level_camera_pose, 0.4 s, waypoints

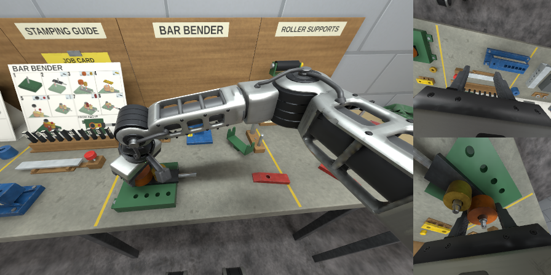R -194 347 229, -32 94 14, -41 0 -91, 58. L -485 214 134, -1 99 17, -100 0 -5, 54. Base. Head -3 42. Camera 412, 0 67 74, 100 0 0
R452587307468594514459500409058 L379554284499599517400500495054 B500500500 E500500

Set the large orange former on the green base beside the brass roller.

R452587307468594514459500409074
